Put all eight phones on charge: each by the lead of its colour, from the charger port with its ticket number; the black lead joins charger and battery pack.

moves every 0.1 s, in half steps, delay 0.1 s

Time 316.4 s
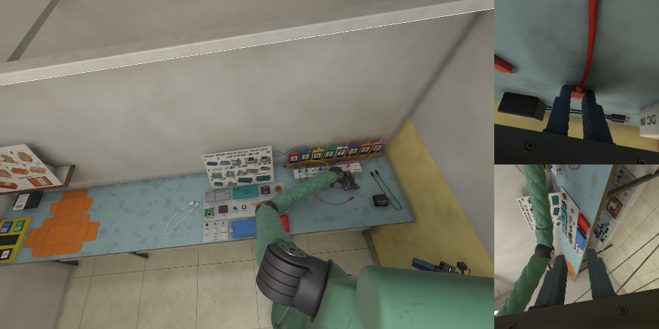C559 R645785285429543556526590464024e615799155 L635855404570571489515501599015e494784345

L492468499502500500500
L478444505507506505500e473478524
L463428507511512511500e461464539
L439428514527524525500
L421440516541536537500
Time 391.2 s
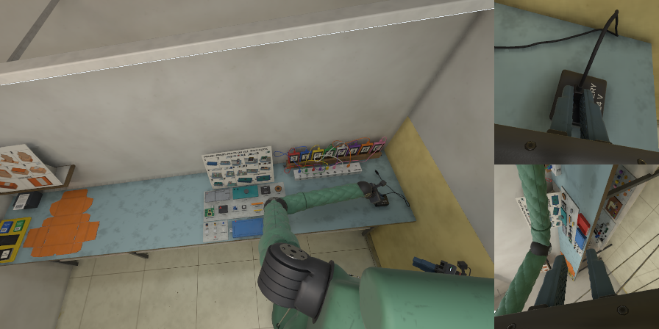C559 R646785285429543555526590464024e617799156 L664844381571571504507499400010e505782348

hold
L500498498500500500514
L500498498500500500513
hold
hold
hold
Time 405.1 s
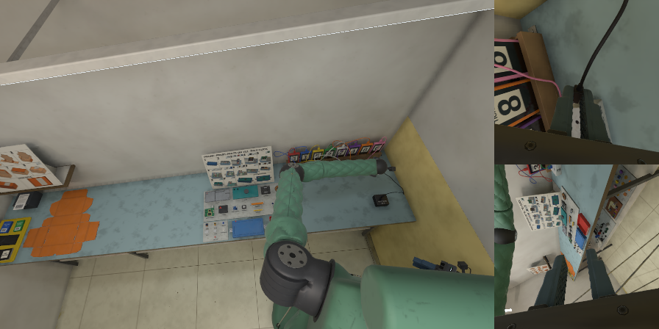C559 R646785285429543555526590464024e617799155 L657833427528584546467553422010e523751376

L449490496491442439500
L447492496490440437500
L449494496491440439500e440584421
L447498496491440439500e453586409
L451504498493440438500e469590397
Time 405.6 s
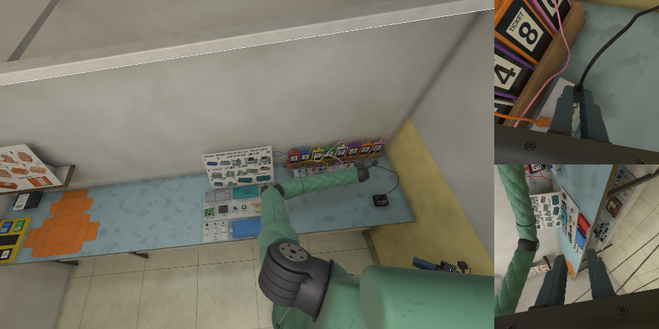C559 R646785285429543555526590464024e617799155 L643831426543569558541543419010e500771360

L464524504493440440500
L481538512493444444500
L504538534495458458500
L522530552497474474500
L524516549e561498505
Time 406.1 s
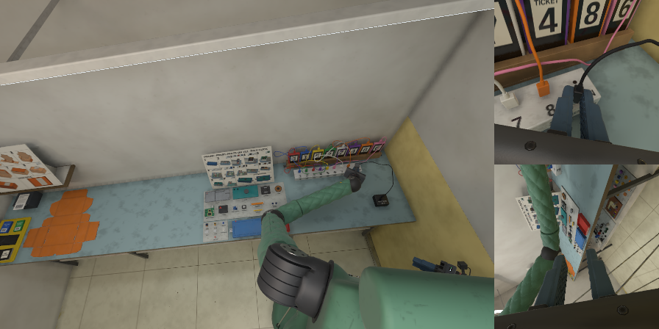C559 R646785285429543555526590464024e617799156 L637837430540553575587504450010e502792334

L516506532e538490516
L506500515e520492512
Le511496505
hold
hold
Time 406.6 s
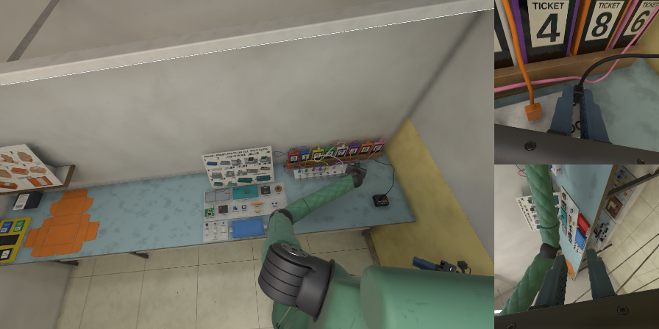C559 R646785285428543555526590464024e617799155 L641840438539551577589500455010e510791335

hold
hold
L500498500
L500498500
hold
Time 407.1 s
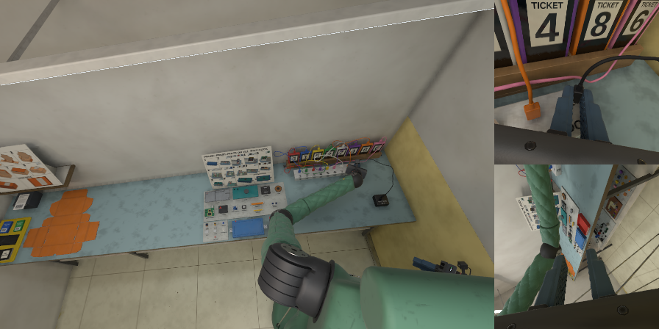C559 R646785285429543555526590464024e617799155 L641840438539551576589500455010e511791335

hold
L498498498502498498500
L498500498
L498502498
L496502500
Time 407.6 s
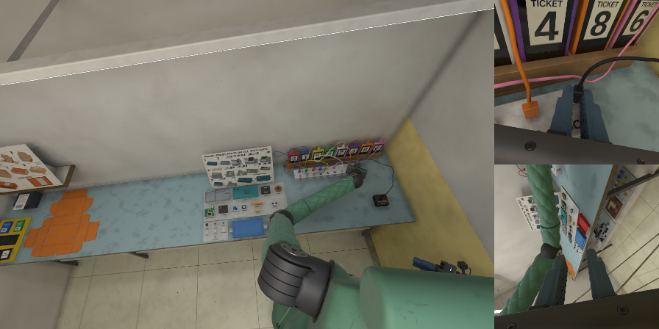C559 R646785285429543555526590464024e617799155 L641840438539551577590499455010e511792334

L496506500
L498508500
L498512500
L498514500
L498516500
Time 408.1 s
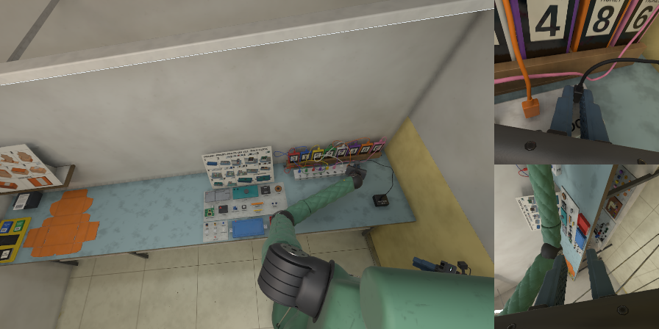C559 R646785285429543555526590464024e617799155 L641843438539550577590500456010e512792333

L498518500
hold
hold
L498504500
L498496498
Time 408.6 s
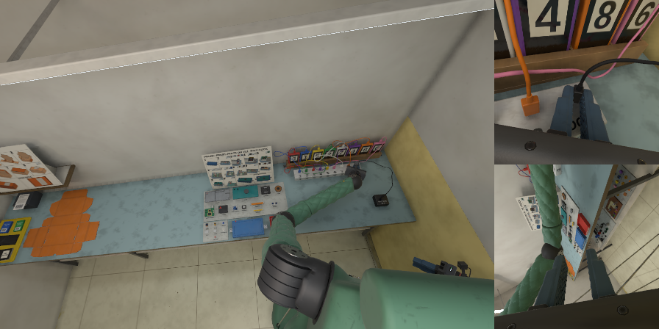C559 R646785285429543555526590464024e617799156 L641844438539549578590499456010e513792333

hold
hold
hold
hold
L498496498500500500515
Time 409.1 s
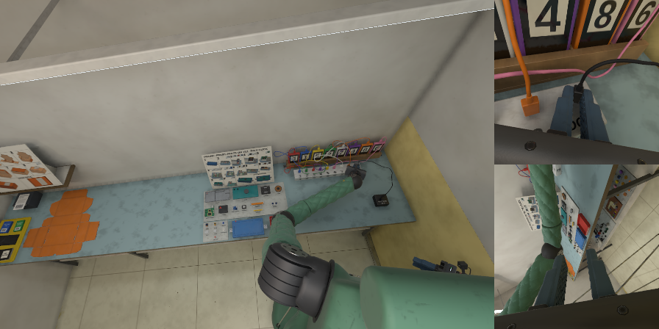C559 R646785285429543555526590464024e617799155 L641844438539550577590499455010e513792333

L498496498500500500513
hold
L498496498
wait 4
L496496498
hold
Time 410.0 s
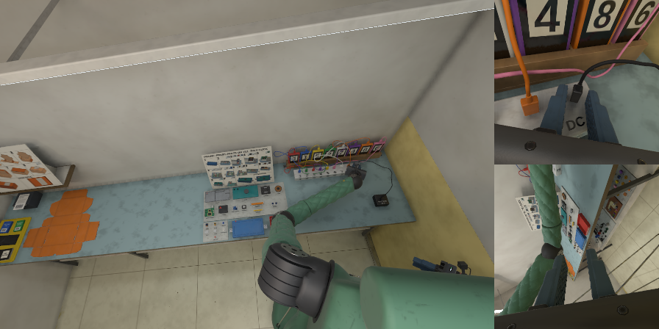C559 R646785285429543555526590464024e617799155 L641844438539550577590500455023e513792333

L496496500
hold
hold
hold
L494490487e495498505
L490482471
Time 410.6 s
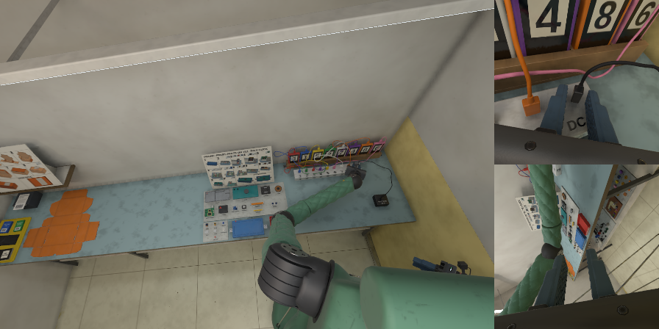C559 R646785285429543555526590464024e617799155 L641843438539550577590500456023e512792333

L492472447498506500500
L499466424498514502500
L513464406495536509500e437480530
L524466396492560513500e423444580
L530470398490572515500e433418609
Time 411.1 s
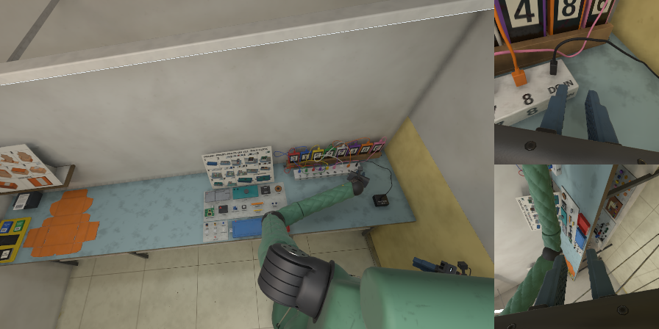C559 R646785285429543555526590464024e617799155 L642836419550554567580502440023e500792334

L536476395490576515500e455398624
L536482401490572515500e484396619
L535486403490570515500e507414594
L535494405490564513500e524436566
L530510418491550511500e536452550
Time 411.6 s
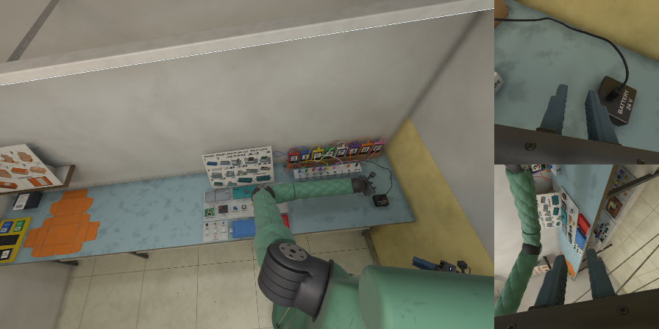C559 R646785285429543555526590464024e617799156 L651831395570566526532504405023e490770360

L523520437493534507500
L512526464496516502500
L504520485498506502500
L499510494
L500500498
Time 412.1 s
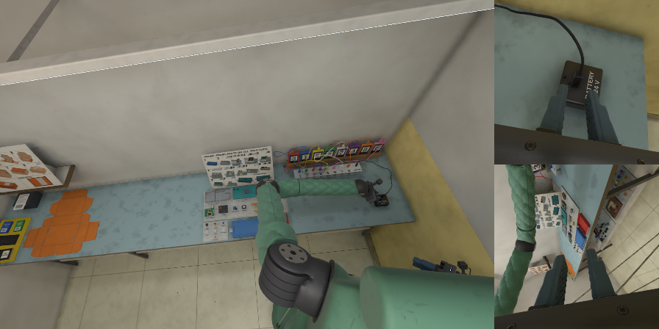C559 R646785285429543555526590464024e617799155 L656837381570571504506500400023e496765366

hold
hold
hold
L508504499
L516512500500500498500
L524518499
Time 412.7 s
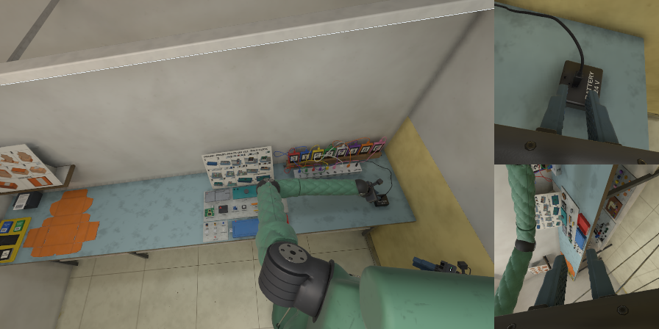C559 R646785285429543555526590464024e617799155 L656837381570571504506500400023e497765366

L526522501
L526518499
L518514500
L508506499
hold
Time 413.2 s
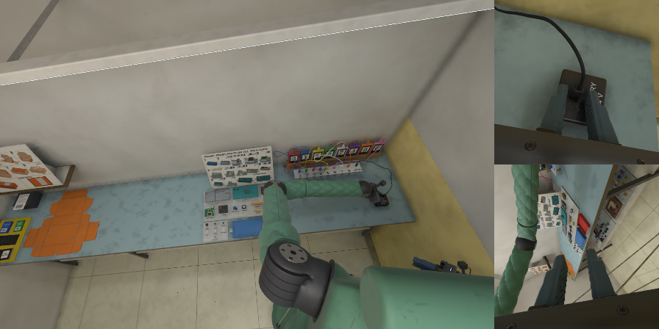C559 R646785285429543555526590464024e617799155 L664844381571571504506500400023e505767364

hold
hold
L498498500502500500477
hold
hold
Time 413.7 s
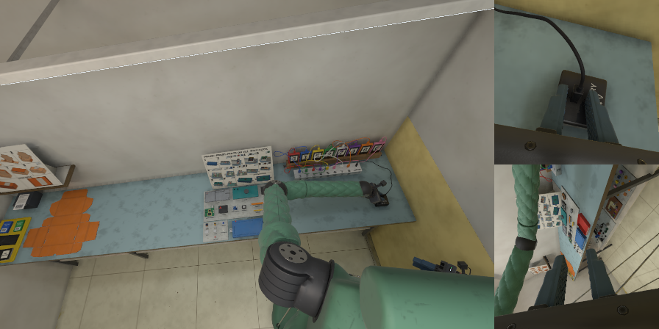C559 R646785285429543555526590464024e617799155 L664844381571571504506500400018e505767364

L498496498
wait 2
L500498498
L500500498
L500506498
L502510498
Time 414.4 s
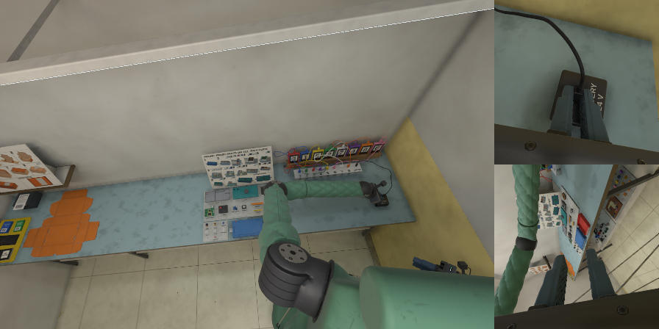C559 R646785285429543555526590464024e617799155 L664844381571571504506501400010e506768364

hold
L500510500498500500500
L500504498
L498496498
hold
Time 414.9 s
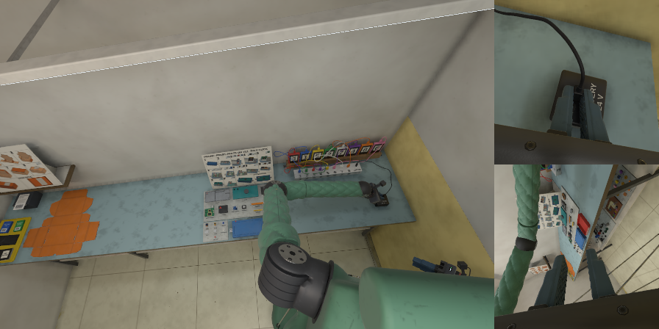C559 R646785285429543555526590464024e617799156 L664844381571570504505500400010e505768364

hold
hold
hold
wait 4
L498494496
hold
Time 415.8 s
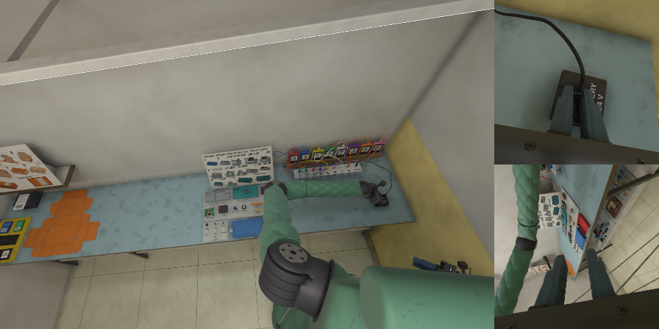C559 R646785285429543555526590464024e617799155 L664844381571570504506500400010e505768364

hold
hold
L500496498500500500514
L498496498500500500513
hold
hold
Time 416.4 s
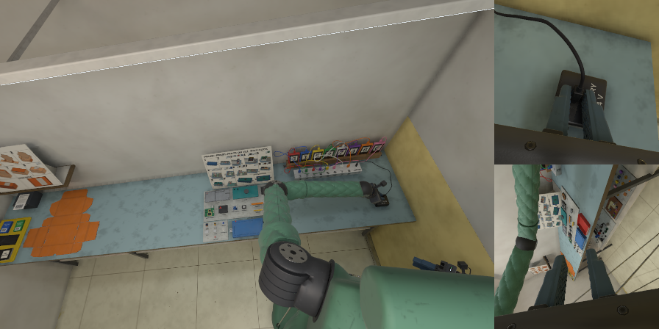C559 R646785285429543555526590464024e617799155 L664844381571571504506500400015e505768364

hold
hold
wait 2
L490488497
L479476494
L464458486
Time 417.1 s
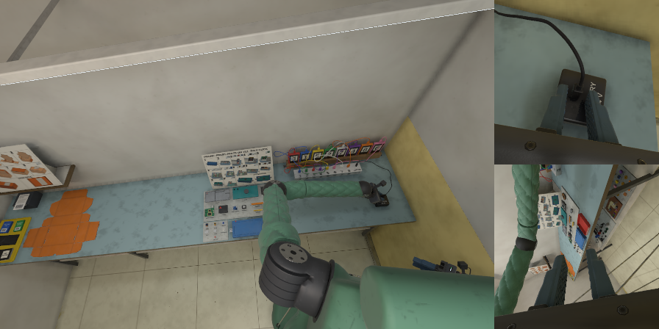C559 R646785285428543555526590464024e617799155 L663842381571571504506500400023e504767364

L454444473
L458438451
L466434434e457498495
L460424454e454484506
L449418492e446464521
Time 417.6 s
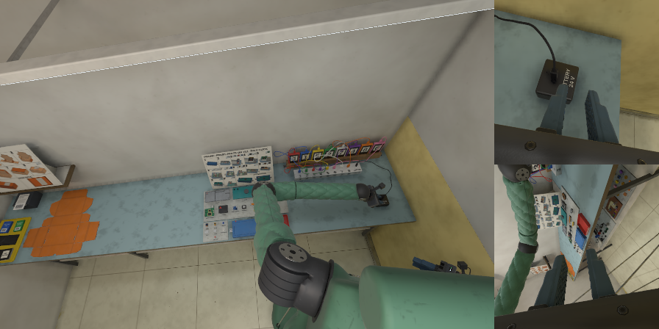C559 R646785285429543555526590464024e617799155 L653827370571571504506500400023e491767364

L440416521
L438418534
L437418544
L437422544
L439422546
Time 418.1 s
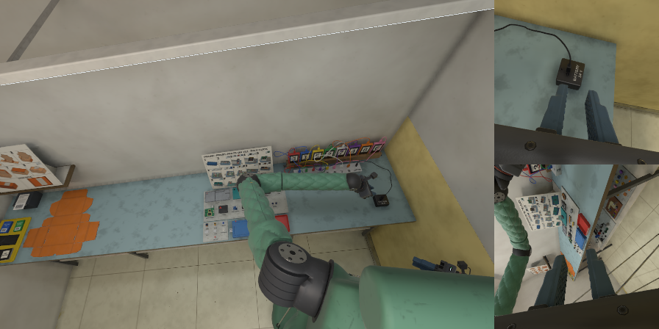C559 R646785285429543555526590464024e617799155 L638807376571571504506500400023e474754369

L439424546
L438422550
L439426548e446432517
L445432545
L452440540
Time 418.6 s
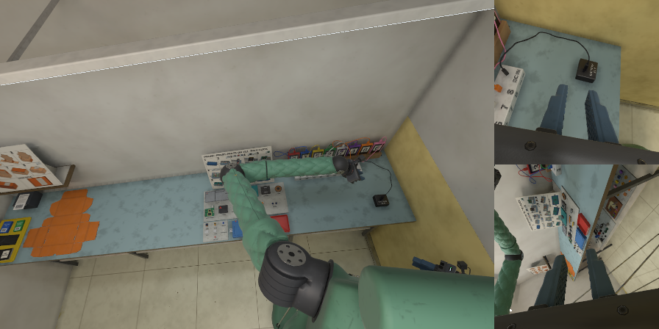C559 R646785285429543555526590464024e617799155 L621787389571571504506500400023e457737374

L467458528
L482472514
L493486505
hold
hold
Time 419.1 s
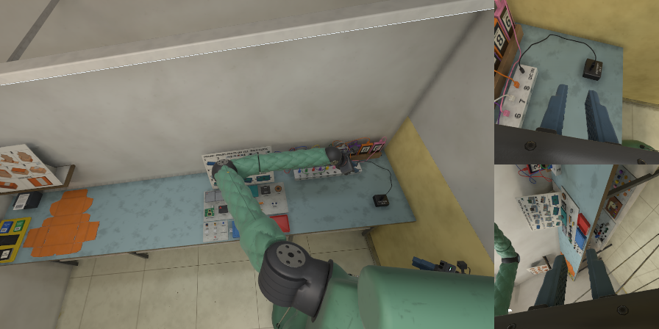C559 R646785285429543555526590464024e617799155 L613778397571571504506500400023e450729375

hold
hold
hold
L502498496
L503498496
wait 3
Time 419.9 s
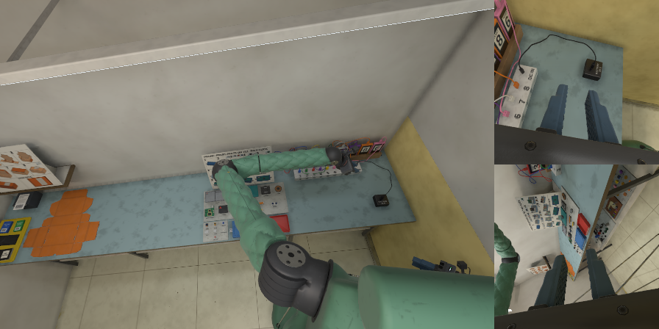C559 R646785285429543555526590464024e617799155 L613778396571571504506500400023e450729375

hold
hold
hold
hold
hold
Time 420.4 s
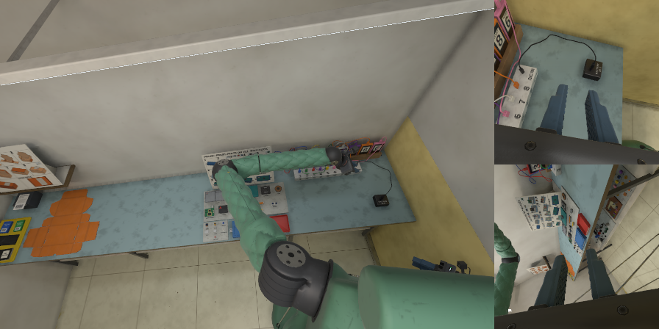C559 R646785285429543555526590464024e617799155 L613778396571571504506500400023e450729375

hold
hold
hold
hold
hold
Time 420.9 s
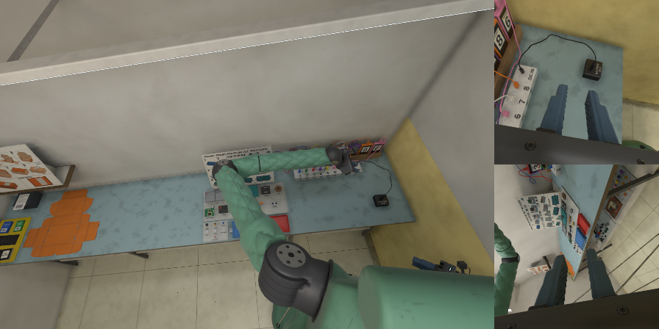C559 R646785285429543555526590464024e617799155 L613778396571571504506500400023e450729375

done
